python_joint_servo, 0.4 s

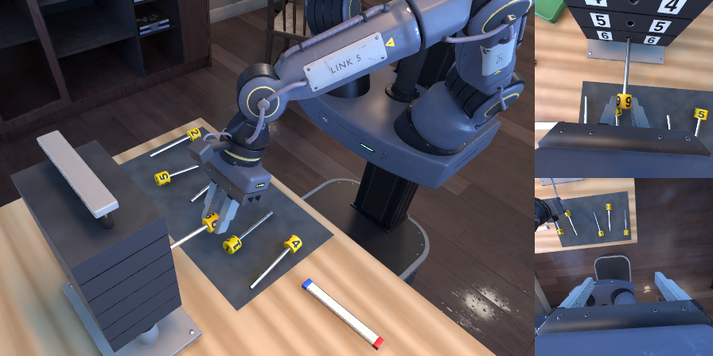R joints -15 15 16 60 -23 114 23, 407 -182 415, 0 0 -100, 0 -100 0, 110. L joints -14 48 5 77 -42 46 41, 634 81 89, 39 0 -92, 1 -100 0, 24. Torso joints 446. Camera 866 430 601, -50 -51 -70, -75 66 6
right.servo_j([-0.266, 0.255, 0.275, 1.055, -0.405, 1.995, 0.400])
right.gripper.move(0.110)
left.servo_j([-0.239, 0.830, 0.096, 1.342, -0.741, 0.795, 0.719])
left.gripper.move(0.024)
torso.move(0.446)

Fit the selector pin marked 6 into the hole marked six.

left.servo_j([-0.231, 0.851, 0.101, 1.299, -0.733, 0.809, 0.696])
left.gripper.move(0.000)
